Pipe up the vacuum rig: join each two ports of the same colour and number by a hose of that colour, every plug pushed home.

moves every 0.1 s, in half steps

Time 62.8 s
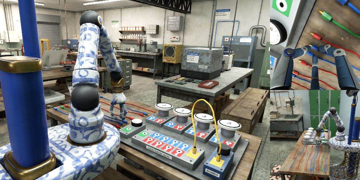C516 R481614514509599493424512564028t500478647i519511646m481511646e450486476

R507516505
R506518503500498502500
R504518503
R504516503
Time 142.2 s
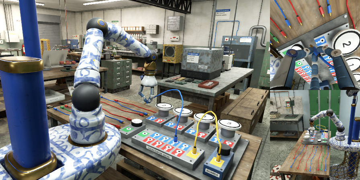C516 R523587516503600500600497491010t500487644i513507646m489505645e455492484

R561466449494500448500m525495485e445482475
R563470450494500448500e448490483
R563474448494500448500e451500492
R568478446494500450500t500505498m525496485e455508505
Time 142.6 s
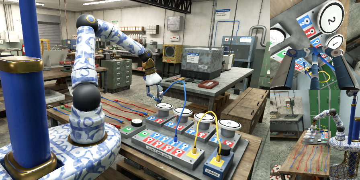C516 R537581505538592497592462492010t500487644i513507646m489505645e445489480

R572484445494500450500i475493484e464514512
R576488442496496453500e482512513
R579490440497488455500e506502503
R586492435498480463500t500504498i474493484e546478477
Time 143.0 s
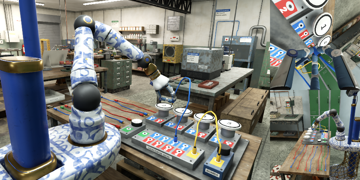C516 R553578493565576498576435498010t500487644i513507646m490506645e443490481

R586498435499474471500m525496485
R574500445501474482500
R560500455499474492500m525497485
R555500460501474496500
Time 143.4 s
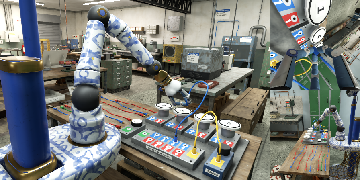C516 R568578483571569510568428512010t500487644i513507646m490506645e461482467

R553500464500476498500
R548498467502478498500m524497486e565490424
R543500473502480498500t500503499e557498434
R543502473500480500500e555502436
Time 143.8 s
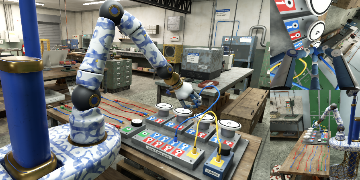C516 R578579476570568522565427521011t500487644i513507646m490506645e476480451

R552508466500478500500i473494483e561508435
R561514459502476500500e570518430
R566524456502476500500e577526427
R569542450502480500500e583538439
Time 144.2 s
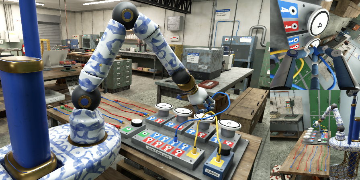C516 R591582469565568533561427532011t500487644i513508645m489506645e490483437

R571562449502482500500
R555576458t500512494i478487486m521488486
R533580471500496500500
R513570482
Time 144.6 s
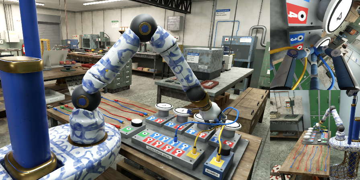C516 R600598461562569538559427536008t500488644i512508646m490499644e506493431

R504558487
R500540490t500511494i478486486
R499526496m521496488
R498512500
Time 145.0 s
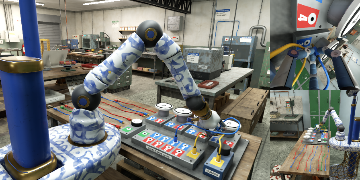C516 R601605460562569537559427536007t500490643i511509646m490498644e512498432

hold
hold
hold
R498500498494500499500
R499500496490500498500
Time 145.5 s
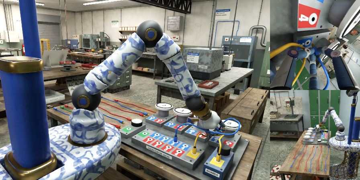C516 R600606459563569536558428537007t500490643i511509646m490498644e512498433

R498500500486500498500
R500502502482500497500
R497502504480500497500
R497504504480500497500
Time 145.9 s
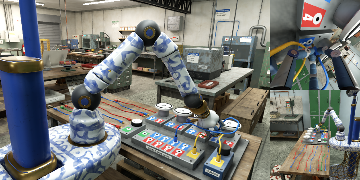C516 R600606459564572528557431545007t500490643i511509646m490498644e510497439

R498504502480502497500
R499506504480502499500
R500508502486500500500
R500512500492500499500
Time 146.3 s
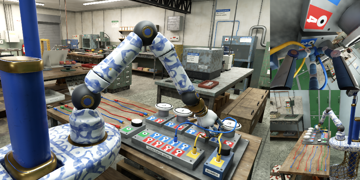C516 R600607460565574519556437554007t500490643i511509646m490498644e509497448

R500514498
R500512502
R500512500
R498514500
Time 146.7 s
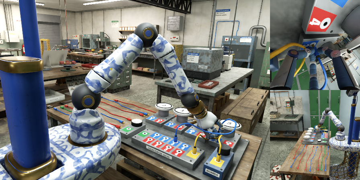C516 R600610459565574518556437554007t500490643i510510646m490498644e510499451

R498516500i479484485
R500516500
hold
Rt500509495
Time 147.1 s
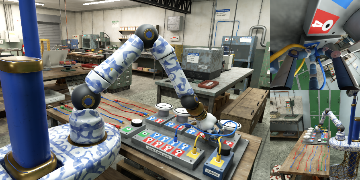C516 R600611459566573518556437554007t500491643i509511646m489498644e510500452

hold
hold
R497510504
hold
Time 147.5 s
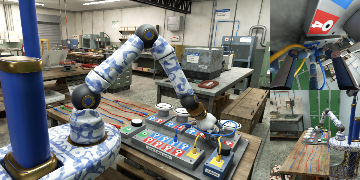C516 R600611459566573518556437554007t500492643i509511646m489498644e510500452

R497510504
Rm523496487
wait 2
R500504500t500507496i482485487m518494489
R500498500499500504500t500501500i491491494m509499496
R500496502500502512500t500493503i502497499m498505501
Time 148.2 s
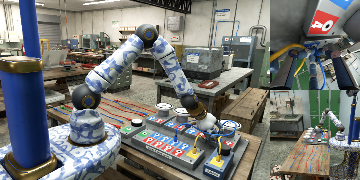C516 R600611459565574517556438555007t500491643i509511646m489497644e510500451

R500496502499502520500t500491504i506500501m493508503
R502494500496502526500t500491503i507499501m493510503
R508486499493504527500t500495501i506498501m495509502
R511480498493504531500t500498500i503498500m498509501
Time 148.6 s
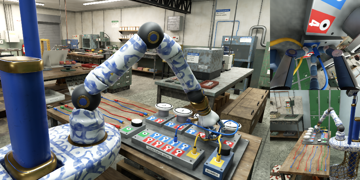C516 R600610460552584513567450555021t500482647i515510647m482506647e514500431

R508482501494504536500i501499500m502505500
R505484505495504544500i499500500m503501500
R505486507494504550500
R505488507492504547500
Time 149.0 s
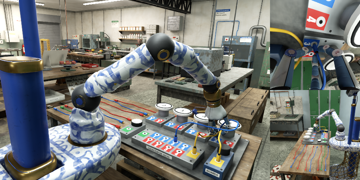C516 R601607459525597507581475554021t500481646i516509647m484510647e521511420

R505490507494504539500t500502501i497499500m502498500
R502492502496502524500t500504501i495497500m505497500
R500494498t500505500
R498496498498500502500t500506500i495497500m505497500
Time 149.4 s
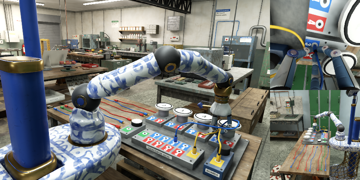C516 R601605460506600504584492553013t500485647i512507647m487508647e527519424

Rt500502499i498499499m502499499
Rt500506497i493496496m508495495
Rt500502500i498499500m503498499
Rt500505498i493496497m508495496
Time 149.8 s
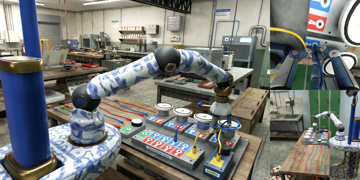C516 R601605460506600503584493553005t500491645i509505646m489506646e527519424

R500502500t500509496i486493492m515491491
R500508500t500514492i479489486m522488485
R500512500t500512493i481490487m521489486
R498516500
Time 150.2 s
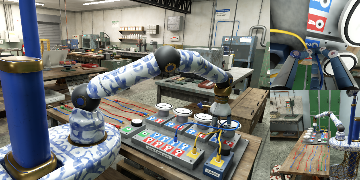C516 R601606460507600504584492553001t500494644i507503645m490505646e527519424

R498522500
R500526498m521489486
R501530496t500512493i481490487
R501532496
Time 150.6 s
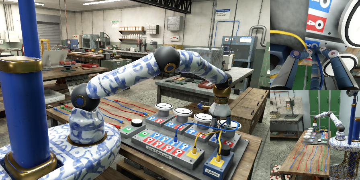C516 R601606460507600504584492553001t500494644i507503645m490505646e527519424

R501534496
hold
hold
R502502500t500510494i483491489m520489487
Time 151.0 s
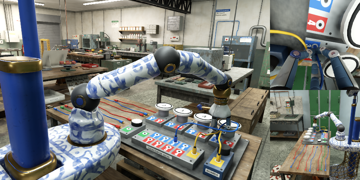C516 R601607460507600504584492553000t500494644i507503644m490504646e528520424

R500502500t500502498i492496495m511495493
R500498500t500490501i505504500m497503498
R498492498t500485503i512508502m491507501
R498490498t500485503i513509502m490508501
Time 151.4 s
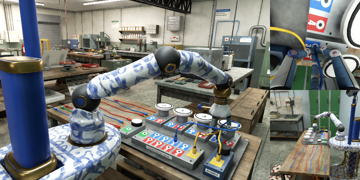C516 R601607460506600504584493553011t500486645i511505645m488506645e527519424

R496490499500502500500m490507502
R488490498500506500500t500495501i503503501m493505501
R482488497500510502500m495504501
R480486497500518502500i499500500
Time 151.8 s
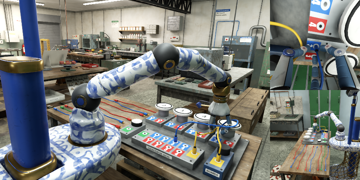C516 R599605460506600503587493550032t500477647i520512647m478513647e526516424

R480490501500526502500m499501500
R477492504500530502500m502498500
R476494508500530502500m503497500
R473494514500528502500m503497500
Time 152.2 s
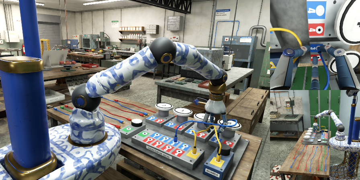C516 R594603460506600502595494531031t500476647i519511646m478513647e523511425

R473496518500526502500t500501500
R476496520500518502500
R483498517500510502500
R490498511
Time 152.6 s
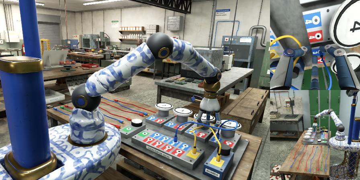C516 R590602464505600501598495517029t500478647i519511646m480511647e520508428

hold
hold
hold
R500498500
R500494502
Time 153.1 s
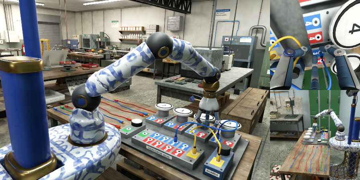C516 R589602465505600501598495517029t500478647i519511646m480511647e520508428

R499490504
R499488504
R500488502
R500488502t500500499
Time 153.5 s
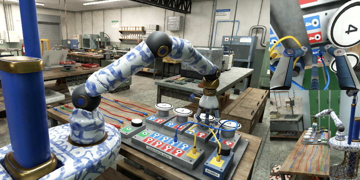C516 R589599466505600501598495517029t500478647i519511646m480511647e520507428

R499488504
R499488504
R499488504
R499488504t500500501
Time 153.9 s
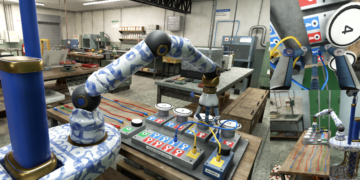C516 R589597466505600501598495517029t500478646i519511646m480511647e519506429

R499490504e499498494
R499490504
R500490502
R499488504
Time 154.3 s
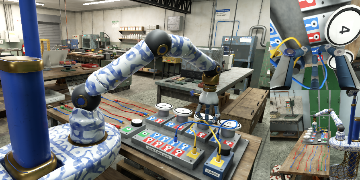C516 R589595467505600501598495517029t500478647i519511646m480511647e519506428

R497488504
R499488504
R499488504
R499488504
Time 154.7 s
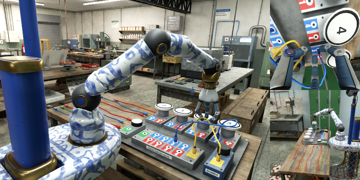C516 R589592468505600501598495517029t500478647i519511646m480511647e518505429

R499488504500500498500
R499488504
R498490502
R500494502
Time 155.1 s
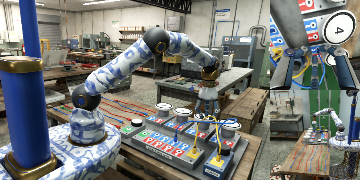C516 R588590468506600501598494517029t500478647i519511646m480511647e517504429

R500498500
hold
hold
R495488505
R488476512500498500500
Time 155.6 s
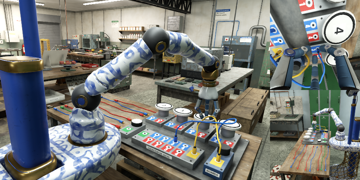C516 R588589469506600501598494517029t500478647i519511646m480511647e517503429

R471462530500490502500
R452454545500482502500
R436456554500470502500
R426462559499460504500e468472507
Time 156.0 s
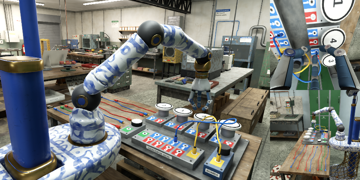C516 R579581477505600502595495530029t500478647i519511646m480511647e511497432

R424474556497454504500e473478506
R423488550497450504500
R424504544497448504500
R424514540497448504500
